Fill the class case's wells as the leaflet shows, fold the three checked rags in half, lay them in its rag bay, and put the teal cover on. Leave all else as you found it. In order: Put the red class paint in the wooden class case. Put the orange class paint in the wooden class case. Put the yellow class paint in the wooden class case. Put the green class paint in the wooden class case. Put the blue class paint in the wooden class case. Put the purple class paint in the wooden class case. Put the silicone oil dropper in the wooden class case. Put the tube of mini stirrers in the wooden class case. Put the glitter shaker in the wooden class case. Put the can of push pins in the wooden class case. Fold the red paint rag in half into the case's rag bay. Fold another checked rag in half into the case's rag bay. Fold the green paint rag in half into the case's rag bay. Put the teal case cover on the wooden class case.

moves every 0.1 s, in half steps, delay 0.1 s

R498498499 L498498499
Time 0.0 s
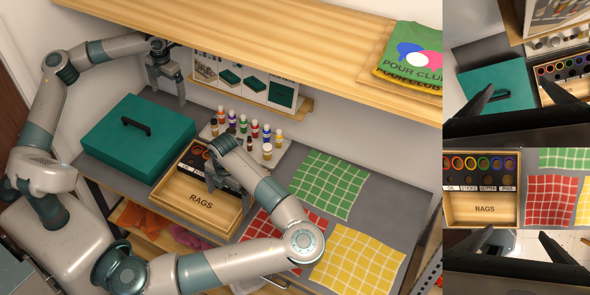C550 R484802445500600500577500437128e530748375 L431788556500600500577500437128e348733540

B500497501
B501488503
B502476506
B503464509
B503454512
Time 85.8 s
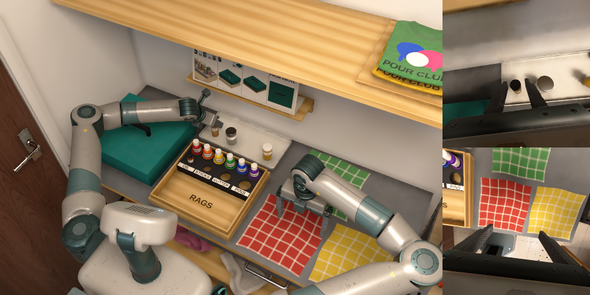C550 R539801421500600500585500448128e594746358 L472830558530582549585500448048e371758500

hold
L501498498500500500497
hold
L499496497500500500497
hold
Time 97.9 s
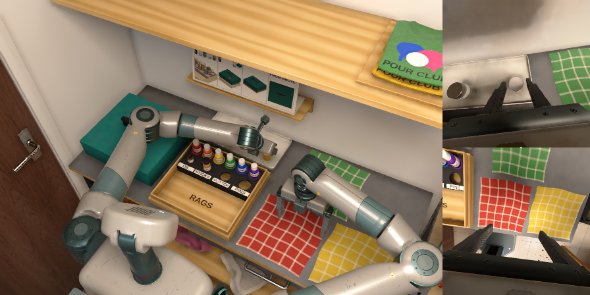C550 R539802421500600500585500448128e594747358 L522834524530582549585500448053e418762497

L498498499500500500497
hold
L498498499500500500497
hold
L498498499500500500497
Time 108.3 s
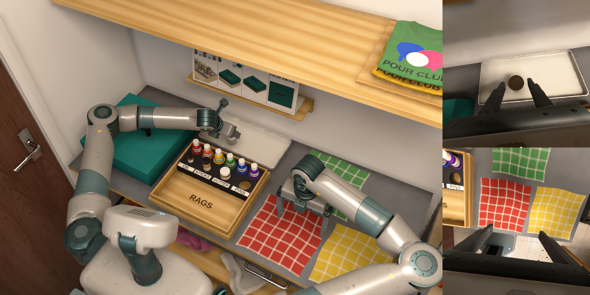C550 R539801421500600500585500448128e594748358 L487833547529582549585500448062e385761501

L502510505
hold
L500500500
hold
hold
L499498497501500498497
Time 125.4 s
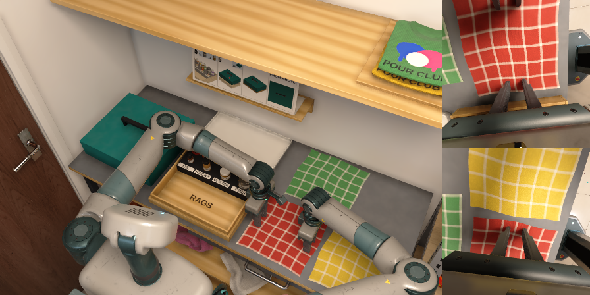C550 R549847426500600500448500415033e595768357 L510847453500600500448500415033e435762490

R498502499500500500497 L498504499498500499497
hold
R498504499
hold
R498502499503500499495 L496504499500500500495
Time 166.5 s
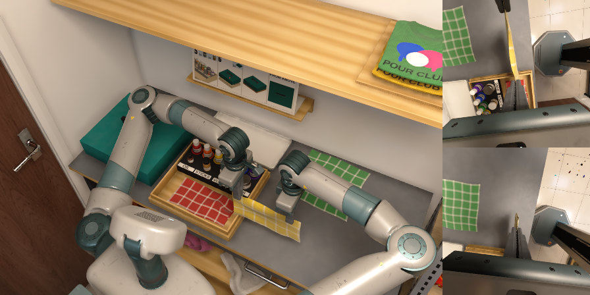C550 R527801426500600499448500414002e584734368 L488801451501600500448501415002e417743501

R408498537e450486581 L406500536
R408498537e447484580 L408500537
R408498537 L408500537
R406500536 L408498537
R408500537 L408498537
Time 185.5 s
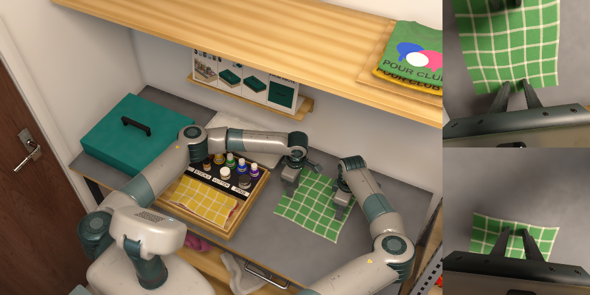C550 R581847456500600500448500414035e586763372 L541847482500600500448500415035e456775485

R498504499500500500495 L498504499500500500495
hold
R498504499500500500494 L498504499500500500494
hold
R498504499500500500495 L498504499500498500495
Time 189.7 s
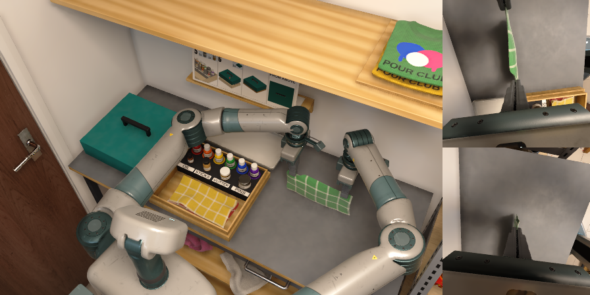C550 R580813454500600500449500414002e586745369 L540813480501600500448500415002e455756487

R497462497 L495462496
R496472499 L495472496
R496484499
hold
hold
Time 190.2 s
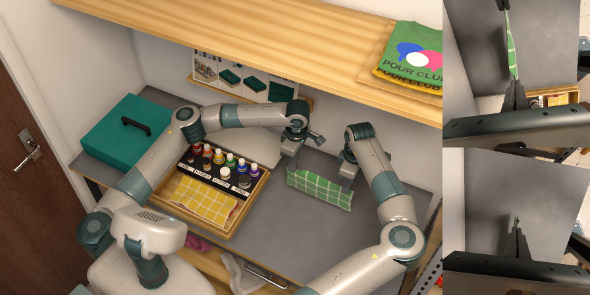C550 R580807454500600500448499414002e585742369 L540808479500600500448500415002e455754487

hold
hold
hold
hold
hold
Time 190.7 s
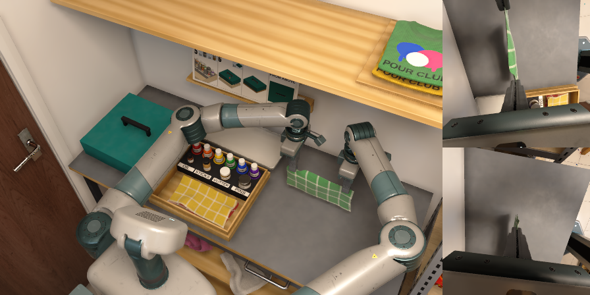C550 R580807454500600500449499414002e585742369 L540808479500600500448500415002e455754487

hold
hold
hold
hold
hold
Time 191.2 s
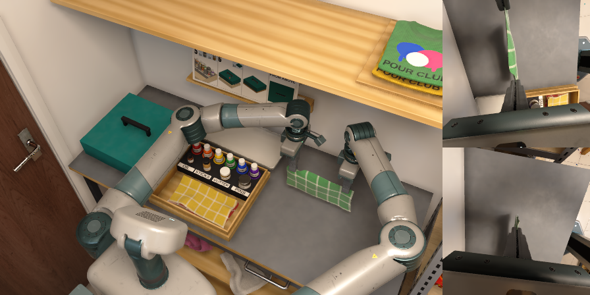C550 R580807454500600500448499414002e585742369 L540808479500600500448500415002e455754487

hold
hold
hold
hold
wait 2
R492496493 L491496494
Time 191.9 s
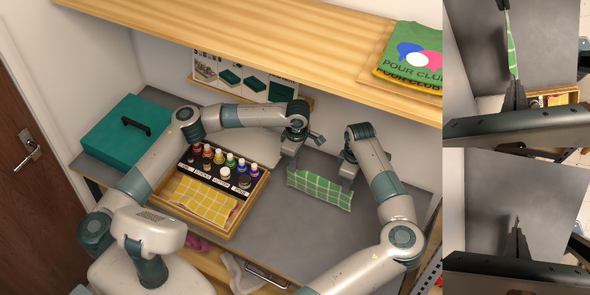C550 R580808454500600500448499414002e585742369 L540808479500600500448500415002e455754487

R486496486 L486494486
R478492474 L475492475
R467490463 L467490465499500502500
R456488453 L455488452
R448486443500502500500 L448488443e473496515
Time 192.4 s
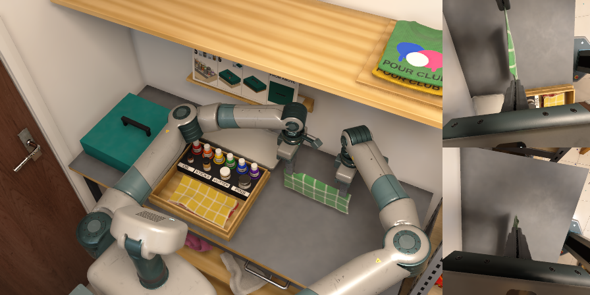C550 R575806448500600500448500414002e587741364 L535806473500600500448500415002e452753489

R443486437 L442488436
R440486433 L440486433
R439486433500500500500e511486461 L439484431
R438486434e508484464 L438484434e476476512
R432486438 L433486437e470460510
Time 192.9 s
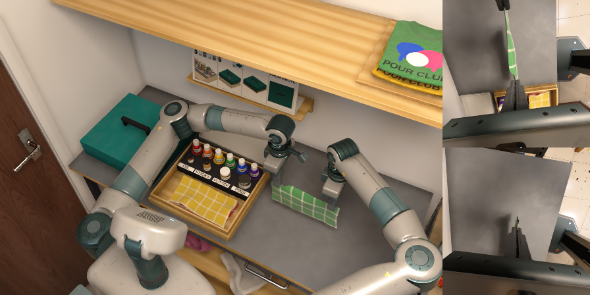C550 R561804433501600501448501415002e590738353 L521803457500600501448501415002e445751492

R426488443 L426486443
R419486455 L418488452
R413488465 L413488465
R406490482 L406490482
R403494496 L403492496
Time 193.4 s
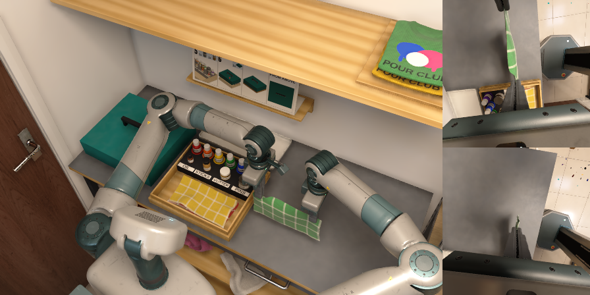C550 R545802425501600501448501415002e590735353 L505801449500600500448500415002e435746496

R400494512e470476565 L400494512
R401496523 L401496523
R402496530 L402496530
R404498535 L403498532
R405500538 L404498535
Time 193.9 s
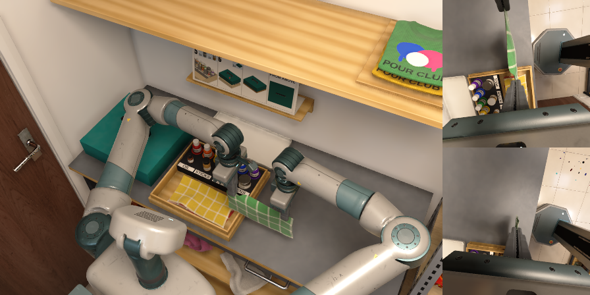C550 R523801430501600500448500415002e582730369 L483800454500600500448500415002e415747502

R406500536 L404498535
R405500533 L404498535e392504506
R405498533 L405498533
R404498535e436486575 L405498533
R406498536 L407498534
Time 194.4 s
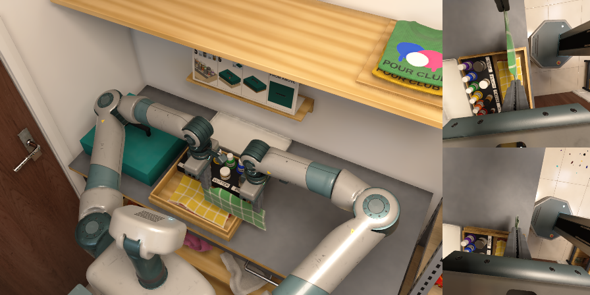C550 R502801438501600500448500415002e569727387 L462800462500600500448500415002e390749503

R407498534 L409498535
R409498533 L409498533
R416498531 L415498531
R422498527 L422498527
R432500525 L430498524
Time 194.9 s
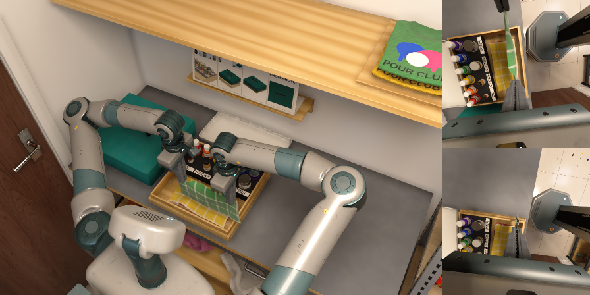C550 R482801446501600500448500415002e554725401 L442801470500600500448500415002e365752499

R438504521 L438502521
R445514519 L444512516
R451524515 L451522515
R464536509 L464534509
R478544502 L477542504
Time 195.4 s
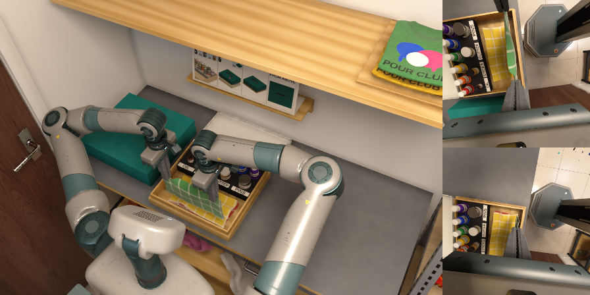C550 R470805450501600500448500415002e544728409 L430804474500600500448500415002e350756494

R490548498 L488548497
R497548497e498524510 L497548497502500501500
R504546501 L502544501
R506540507 L506540507
R512534513 L509534514
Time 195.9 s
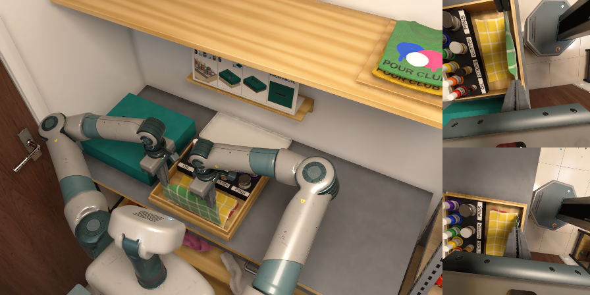C550 R469816451500600500448500415002e543733412 L429815475499600500448500415002e348761493

R514528519 L514530519
R515526521 L515526521e506508502
R515524521 L515522521e505504504
R515522523 L515522521
R515522523 L515522523
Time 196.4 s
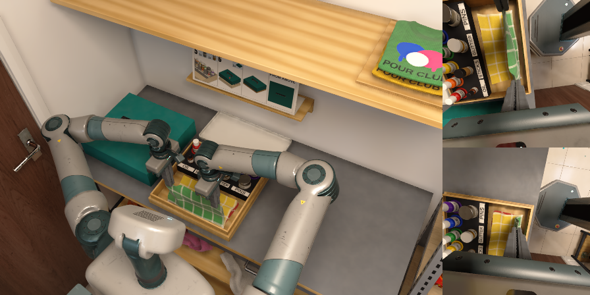C550 R472822456500600500448500415002e544738413 L432821480499600500448500415002e350763494

R516524524 L515524523
R517524522 L516524524
R517524522 L517522522
R517524522 L516522524
R515524521 L515524523
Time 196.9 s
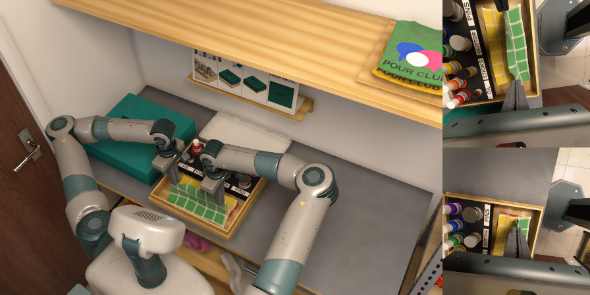C550 R476828462500600500448500415002e544743414 L436828486499600500448500415002e352765495

R515524523 L515524523
R515524521 L515524521
R515524521 L514524519
R516522519 L513524520
R514522519 L512522520
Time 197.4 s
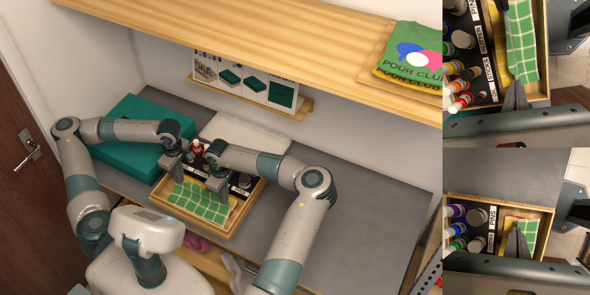C550 R480834468500600500448500415002e544747415 L439834492499600500448500415002e355768496

R512524518 L512522520
R512524518 L512522518
R512522518 L513522516
R513520516 L511522515
R510518513 L510518513
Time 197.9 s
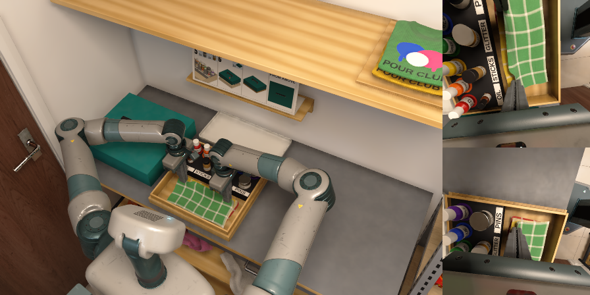C550 R482839472500600500448500415002e543751416 L441838496499600500448500415002e357770497

R507514509 L507512509
hold
L502500501
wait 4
R503498497 L501498496
R504498495
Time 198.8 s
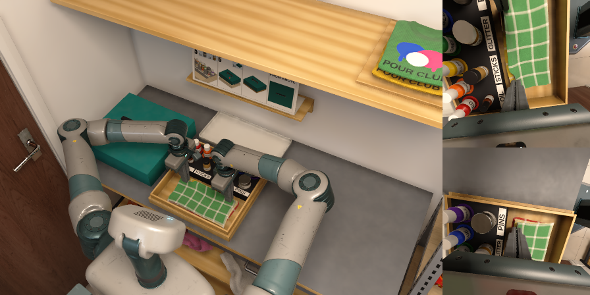C550 R483841473500600500448500415002e543753416 L442840497500600500448500415002e358771497

hold
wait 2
R501498498
R501498498500500500510 L501498498500500500510
R501498498500500500507 L501498498500500500507
hold
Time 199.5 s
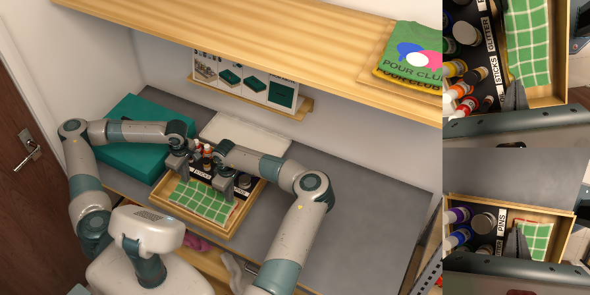C550 R483841473500600500448500415008e543753416 L443841497500600500448500415008e358771497

L501496496500500500497
hold
R500498496 L501496496500500500506
R500498496500500500497
L499498497
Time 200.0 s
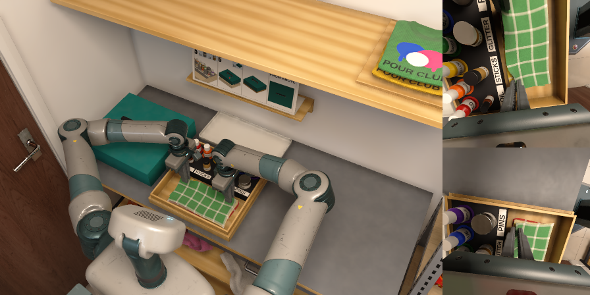C550 R483841473500600500448500415002e543753416 L443840497500600500448500415007e358771497

R501498498500500500506
hold
hold
hold
R499498497502500501513 L501498498500500500513
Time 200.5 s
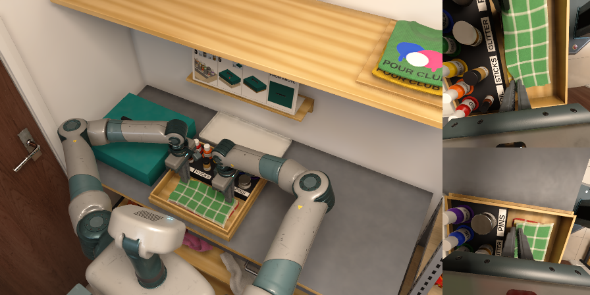C550 R483841473500600500448500415007e543753416 L443840497500600500448500415007e358771497

R500496496
R500496496500500500511 L501496498500500500522
hold
R499496497500500500506 L500496496501500498506
hold
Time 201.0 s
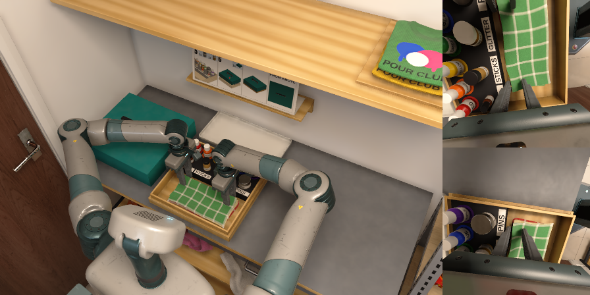C550 R483841473500600500448500415037e543753416 L443840497500600500448499415037e358771497

hold
hold
R501498496 L501498498
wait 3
R499488497 L499488497
R499478497 L499478497
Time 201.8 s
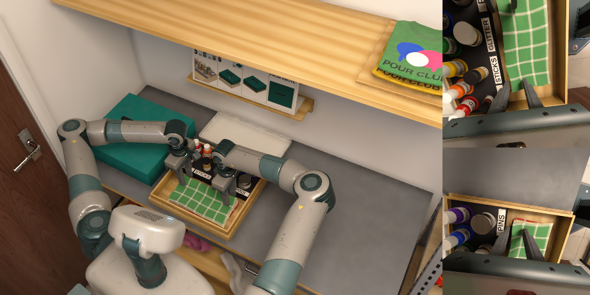C550 R483841473500600500448500415037e543753416 L443840497500600500448500415037e358771497

R499464497 L501464498
R500454496500500500503 L501454496
R500448496 L501448496
R500446496 L500446496499500502503
R500448496 L499448497
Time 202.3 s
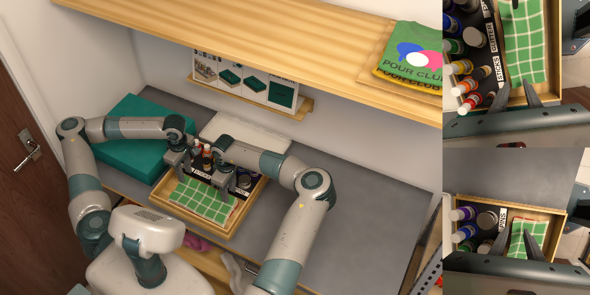C550 R483832472500600500448500415040e544747415 L443832497501600500448500415038e358768497

R499454497 L499454497
R501464498 L499464497
R499472497 L501474496
R500484496 L501484498
hold
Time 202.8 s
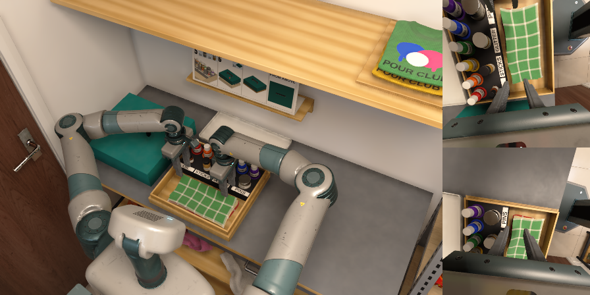C550 R483824472500600500448500415040e544743414 L442824497500600499448500415040e358765497

hold
R501498498
hold
L499496497
R507492492 L495492502
R518484488 L489484511502500501504
R534470479 L480472524
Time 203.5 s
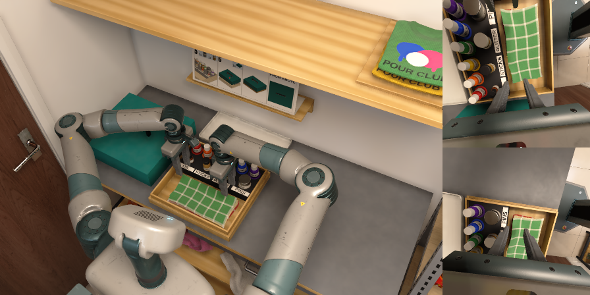C550 R483823472500600500448500415040e545742413 L442823497500600499448499415042e358765497

R548460472e539472468 L471460536503500499504
R560452464 L460452546
R566448458 L453448554
R572452455 L445456562
R572460455 L441466567
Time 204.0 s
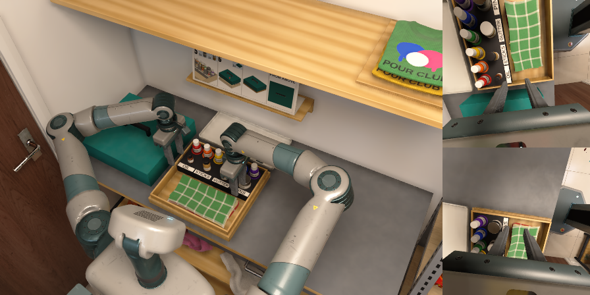C550 R495814465500600501448501415040e556735403 L434814507501600500448501415048e350762494

R569470456 L435480571
R566478459 L434488573
R566484459 L433494572
R565486461 L433498572502502501500
R565486461 L431498570
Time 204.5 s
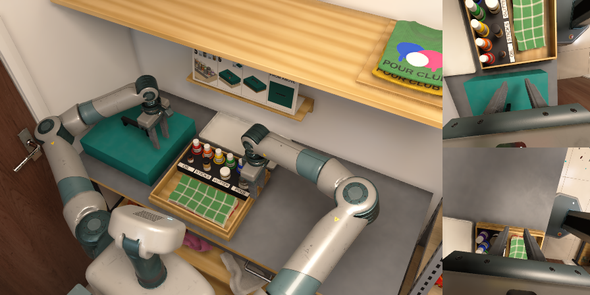C550 R510808457500600500448500415040e568733391 L420811523501600500448500415048e343762490

R563486461 L431498571
R563484461e538494448 L431498571e488494493
R563484461e536492448 L433498570
R563486461 L436496569502502501500
R560488462 L437498565
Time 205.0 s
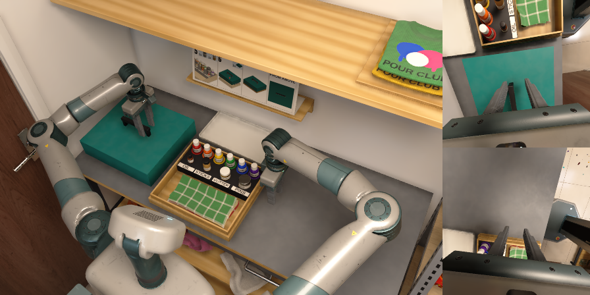C550 R526805448500600501448500415040e577732379 L403811541501600500447500415048e339761488

R555488466 L445508558
R549488470 L453522548
R537492476 L467536534
R526496483 L480546518
R515498489 L493548506
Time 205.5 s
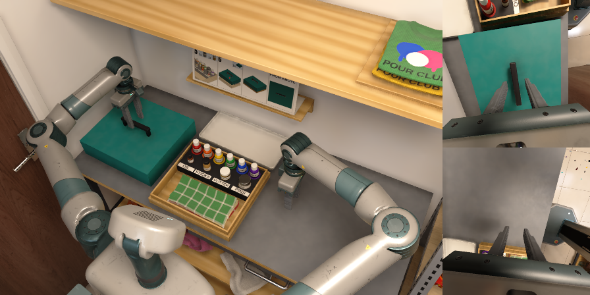C550 R536803442500600500448500415040e582732370 L394817552500600500446500416048e339762487

R510498491 L497544501
L501536498
R505498493 L501524498
L501512496
hold
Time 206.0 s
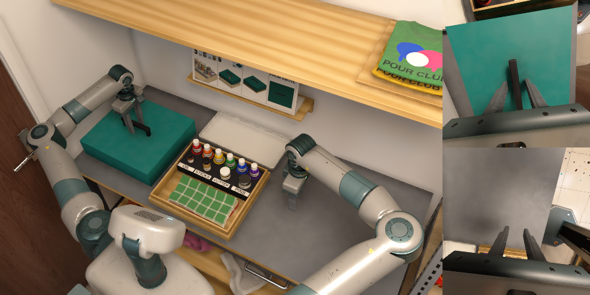C550 R537803441500600500448500415040e583733369 L393824552500600500446500416048e338764487

hold
hold
L499498497500500500460
L499496497500500500460
L499496497500500500460
L501496498500500500482
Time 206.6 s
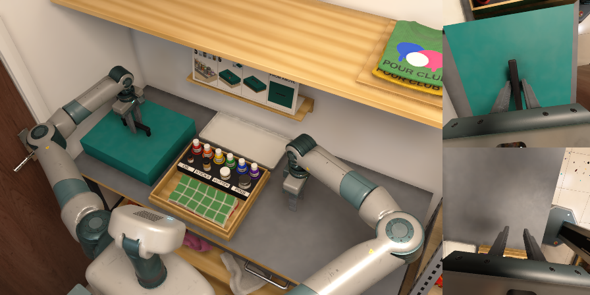C550 R537803441500600500448500415040e583733369 L393825552500600500446500416018e338764487

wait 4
L501490496
L501480496
L504464495
L507448494
L506436491
L506424491
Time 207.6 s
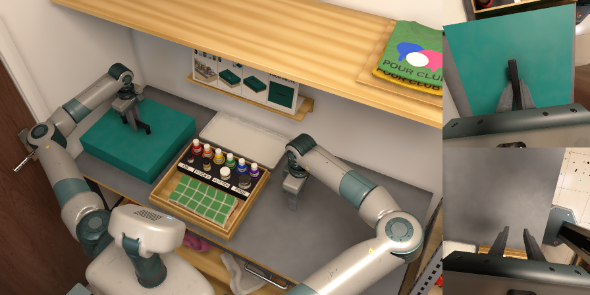C550 R537803441500600500448500415040e583733369 L394819552500600500446500416018e339763487

L504418491
L504418489
L504422489
L507428488e516476509
L513436484
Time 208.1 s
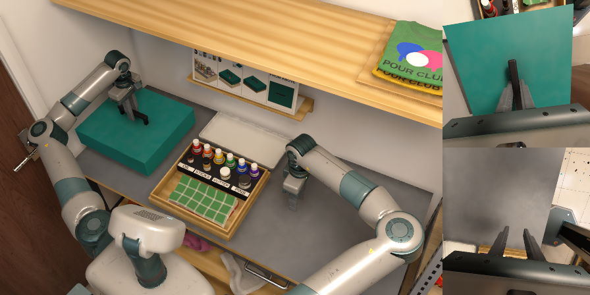C550 R537803441500600500448500415040e583733369 L395803550500600500446500416018e341759489

L520446478
L532462469
L539476462
L550488455
L557492449
